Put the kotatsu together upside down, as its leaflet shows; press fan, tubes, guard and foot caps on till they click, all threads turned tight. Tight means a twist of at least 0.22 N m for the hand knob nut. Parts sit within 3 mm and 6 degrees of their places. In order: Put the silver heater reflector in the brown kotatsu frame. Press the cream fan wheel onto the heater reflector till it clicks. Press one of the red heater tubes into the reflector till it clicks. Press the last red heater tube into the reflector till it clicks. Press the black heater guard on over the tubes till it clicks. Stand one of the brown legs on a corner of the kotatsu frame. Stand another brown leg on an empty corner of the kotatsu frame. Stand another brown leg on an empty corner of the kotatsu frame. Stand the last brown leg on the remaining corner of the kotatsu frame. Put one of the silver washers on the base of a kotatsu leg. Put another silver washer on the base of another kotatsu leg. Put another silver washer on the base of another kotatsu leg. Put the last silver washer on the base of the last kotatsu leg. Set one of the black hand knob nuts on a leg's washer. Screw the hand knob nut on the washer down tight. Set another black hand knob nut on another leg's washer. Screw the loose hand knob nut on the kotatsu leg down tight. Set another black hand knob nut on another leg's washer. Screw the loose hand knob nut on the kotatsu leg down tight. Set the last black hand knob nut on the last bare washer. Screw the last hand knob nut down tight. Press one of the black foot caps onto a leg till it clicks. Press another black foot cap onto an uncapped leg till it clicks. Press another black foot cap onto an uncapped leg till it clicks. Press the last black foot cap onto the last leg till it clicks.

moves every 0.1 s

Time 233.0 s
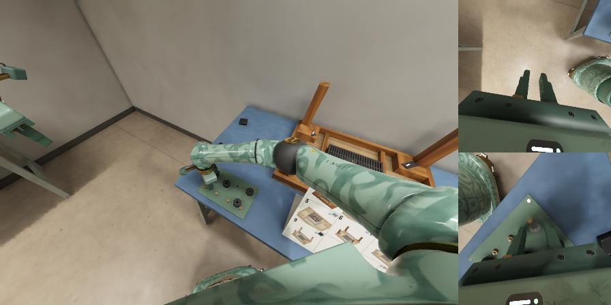C551 R479661328500600499453501588037e542579304 L378577317490598518586518453021e370537237 E485550

hold
hold
hold
hold
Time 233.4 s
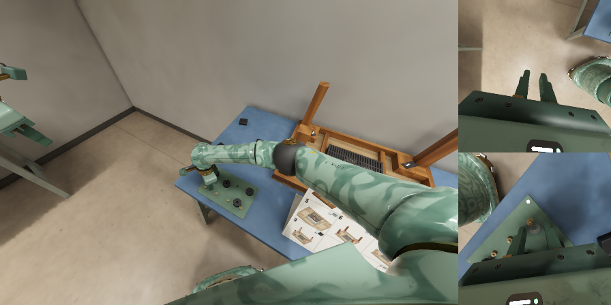C551 R479662328500600500453500588036e542580304 L378577317490598518586518453021e370537237 E485550

R501502499500500500464
hold
hold
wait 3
R501495499
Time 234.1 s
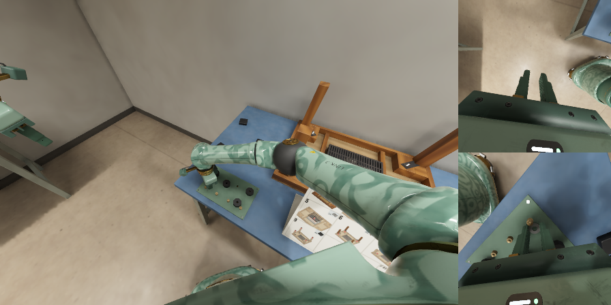C551 R479662328500600500453500588022e542580304 L378577317490598518586518453021e370537237 E485550

R501487499
R500475500
R500465499
R500451500e510472515
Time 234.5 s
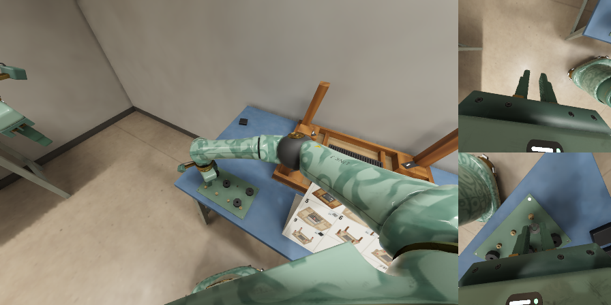C551 R479653328500600500453500588022e545575307 L378577317490598518586518453021e370537237 E485550

R499439500e509464517
R500433500
R500432499
R500431499
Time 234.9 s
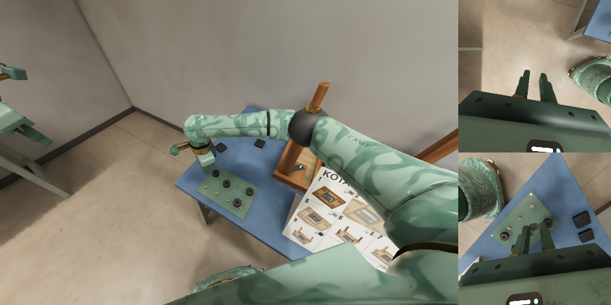C551 R479627328499600501453499588022e550560314 L378577317490598518586518453021e370537237 E485550

R501431499
R507431500
R516433502499502500500
R533444505498504501500
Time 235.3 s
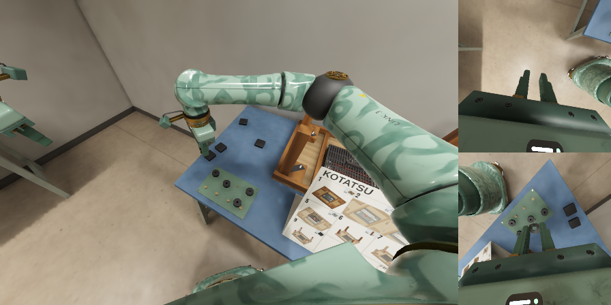C551 R482599328499600501454499589022e554543317 L378577317490598518586518453021e371537237 E485550

R549457508498507501500
R561474510498508502500
R566485511498509502500
R568491511498509502500
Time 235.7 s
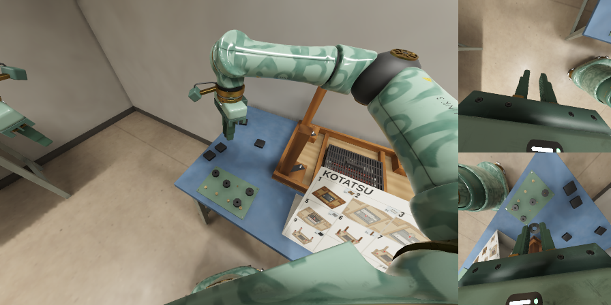C551 R505587332496600499464499593022e577535315 L378577317490598518586518453021e370537237 E485550

R567492511499509501500
R568492511499509501500
R568492511499509502500
R568492511499509502500
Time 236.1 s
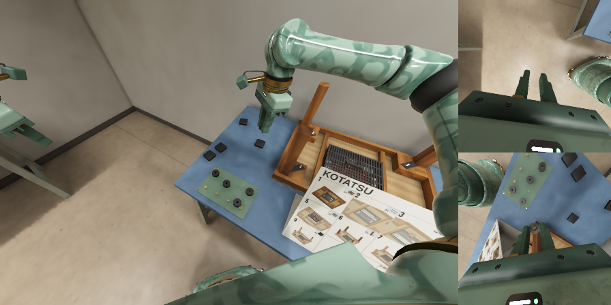C551 R532583337493600498476500597022e601535305 L378577317490598518586518453021e370537237 E485550

R568492512499510502500
R567492512499510502500
R567493512499509502500
R568493511500509502500
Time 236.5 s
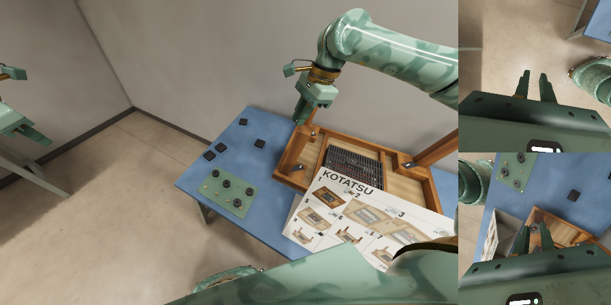C551 R559580341489599498489500599022e617537292 L378577317490598518586518453021e370537237 E485550

R567495511500509502500
R559504510500508502500
R547515508500506501500
R529530505500504500500
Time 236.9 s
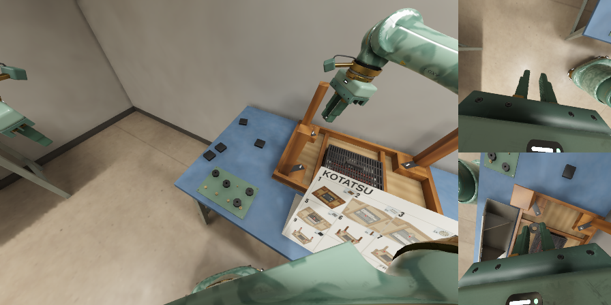C551 R582581345486599499500501600022e625539282 L378577317490598518586518453021e370537237 E485550

R514540502
R505546501501501500500
R501547500501501500500
R500547500
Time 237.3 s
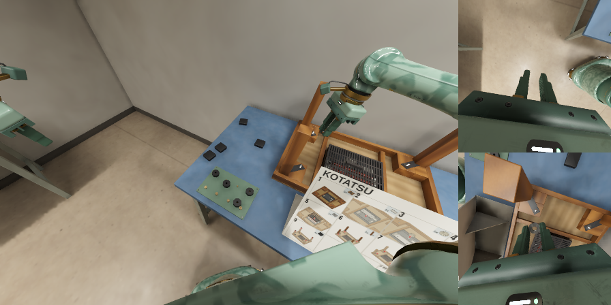C551 R587600346486599500502501600022e626543281 L378577317490598518586518453021e370537237 E485550

R499548500
R500548500
R500547500
R500547500e494510507
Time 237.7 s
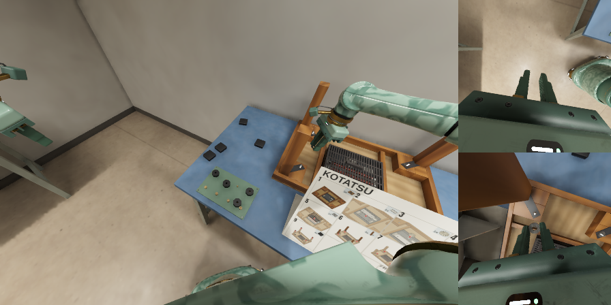C551 R587620346486599499502501600022e625548282 L378577317490598518586518453021e370537237 E485550

R500547500
R500545500
R500543499
R499532500
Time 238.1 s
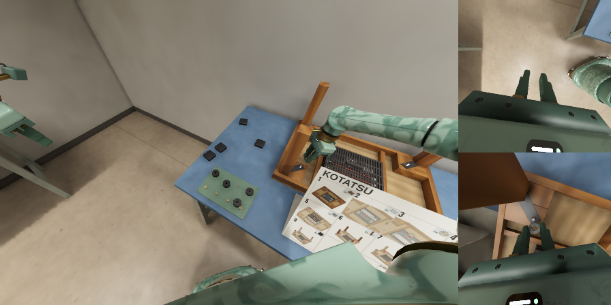C551 R587639346486599499502501600022e621554286 L378577317490598518586518453021e370537237 E485550

R499520500
R499510499
hold
hold
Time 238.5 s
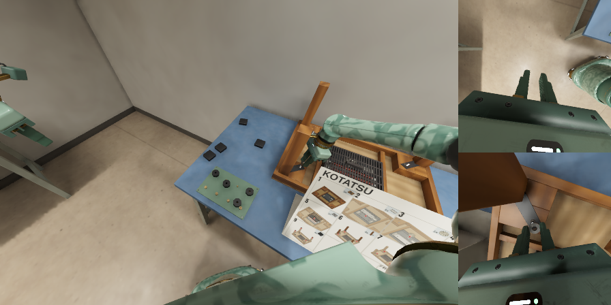C551 R587645346486599500502500600022e620556287 L378577317490598518586518453021e370537237 E485550

hold
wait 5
R498501499
R495503498
R495506498
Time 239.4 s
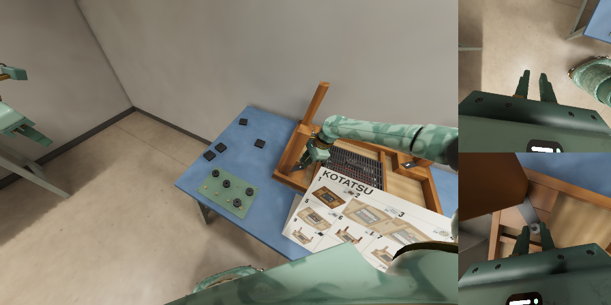C551 R586646345486599500502500600022e620557287 L378577317490598518586518453021e370537237 E485550

R497507499
R499509500
R500511500
R501510500
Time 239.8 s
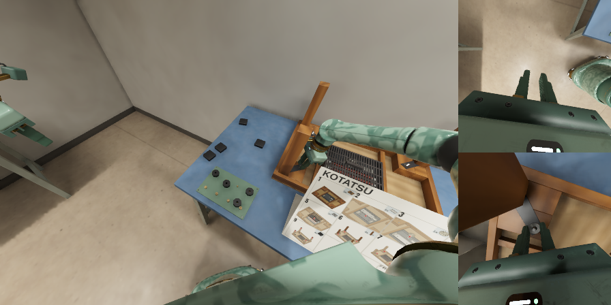C551 R586650345486599500502501600022e619559288 L378577317490598518586518453021e370537237 E485550

R501507500
R500503500
hold
hold
R500501499500500499510
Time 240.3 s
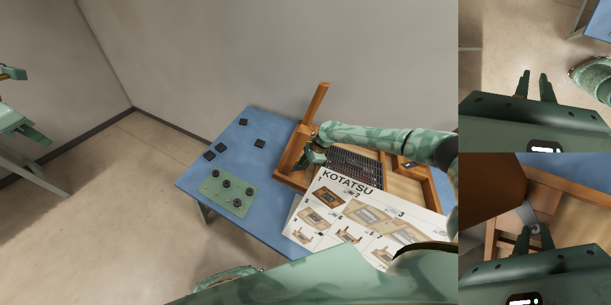C551 R586651345486599500502500600022e618560288 L378577317490598518586518453021e370537237 E485550

R500501499500500500509
R500501500500500500500
hold
hold
hold
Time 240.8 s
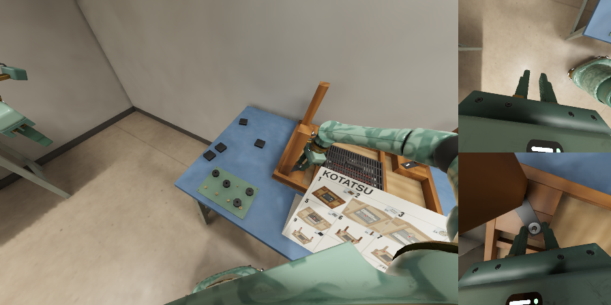C551 R586651346486599500502500600030e618559288 L378577317490598518586518453021e370537237 E485550

R500491499
R500480500
R500467500
R500459499
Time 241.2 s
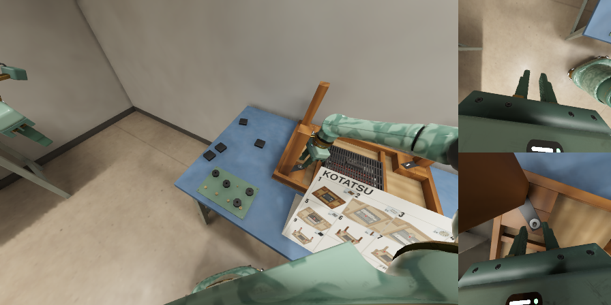C551 R585641345486599500502500600031e620556286 L378577317490598518586518453021e370537237 E485550

R500445499
R500435499
R500429499
R499428499
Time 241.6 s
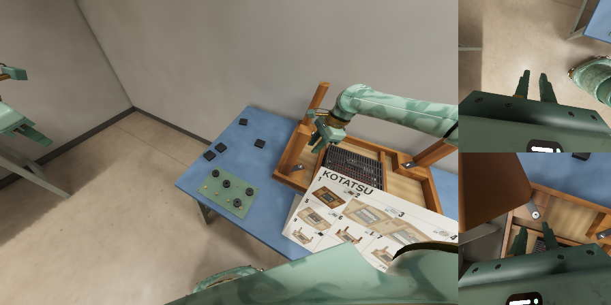C551 R586615345487599501503499600031e625548282 L378577317490598518586518453021e370537237 E485550

R499428500e504481496
R498429499499499501500e501481500
R490432499499498501500e497483505
R479441498499496501503e492485512
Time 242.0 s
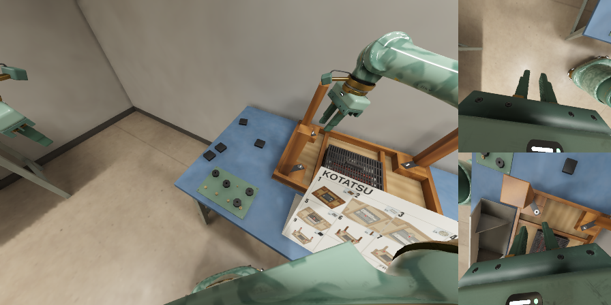C551 R583587345486599501501499600031e626541281 L378577317490598518586518453021e370537237 E485550

R461460498499492501500
R445481498499489502500
R434501497499488502500
R431512496499487502505
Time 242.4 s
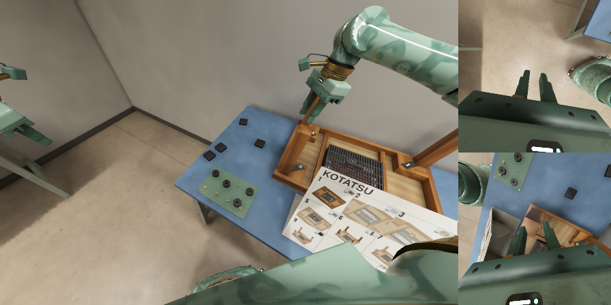C551 R560581345484599497486500599039e619537291 L378577317490598518586518453021e370537237 E485550

R430517496499487502500
R429517497500487503500
R429518496500487503500
R430518496500487503505
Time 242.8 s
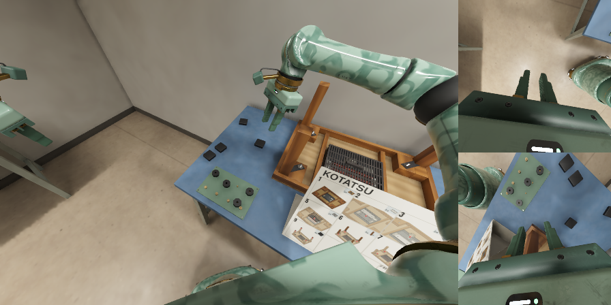C551 R535587344482598494470501595039e603541304 L378577317490598518586518453021e370537237 E485550

R431517496499487503500e450508526
R431517497499487503500
R430518497500487503500
R432520496500488503504
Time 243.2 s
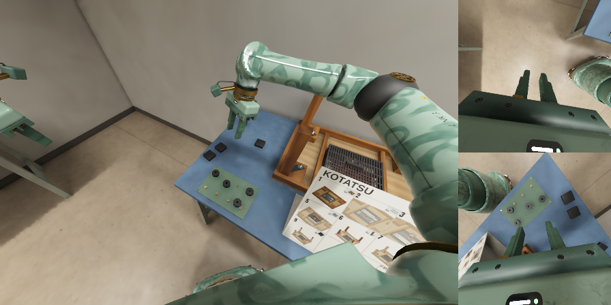C551 R503596342480597488451501587048e581545314 L378577317490598518586518453021e370537237 E485550

R442527497500490503500
R454536497500492502500
R473543499500495502500
R488548500
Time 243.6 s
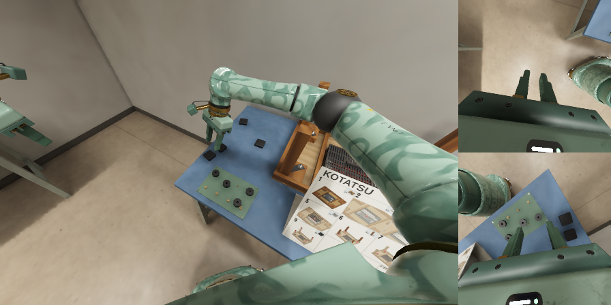C551 R486611341480597484442501581048e562554316 L378577317490598518586518453021e371537237 E485550

R498550501
R501551501501500500500
R501551500
R501551500
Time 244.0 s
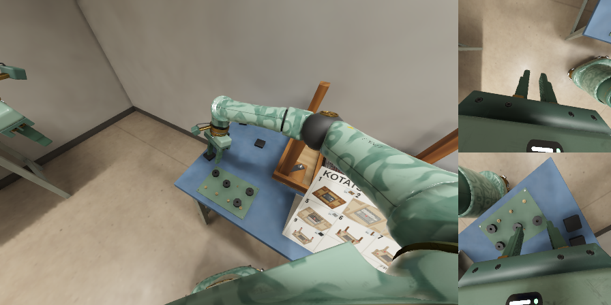C551 R486631341480597484441501581048e559565313 L378577317490598518586518453021e370537237 E485550

R502550501
R502546501e489520491
R501535501
R502523501
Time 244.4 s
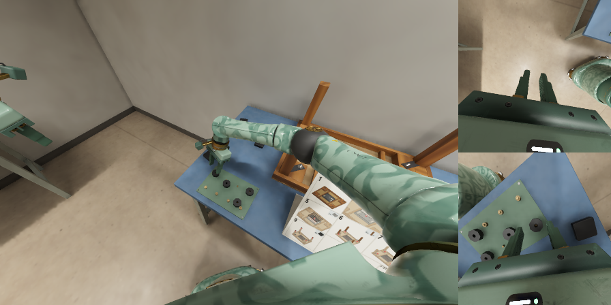C551 R486648341479597484441501581048e554574309 L378577317490598518586518453021e370537237 E485550

R502511500
hold
hold
hold
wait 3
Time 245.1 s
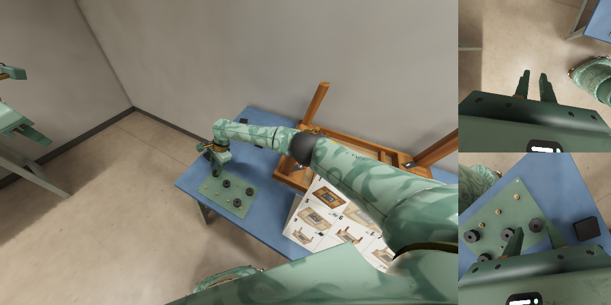C551 R486650341479597485442500581048e553575309 L378577317490598518586518453021e370537237 E485550

hold
hold
R500507500
R499514501
R499518500
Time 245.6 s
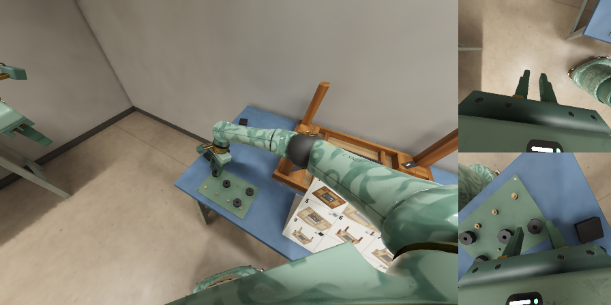C551 R486654342479597485442500581048e551577308 L378577317490598518586518453021e370537237 E485550

R500518500
R500515500
R500510500501501500500
R500505499
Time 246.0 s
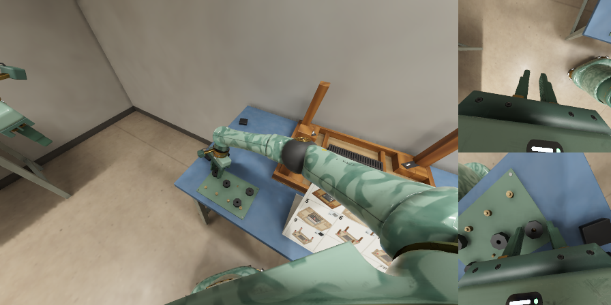C551 R486659342479597485442500581048e548579306 L378577317490598518586518453021e370537237 E485550

hold
hold
hold
R500499500500500500460
R500499500500500500460
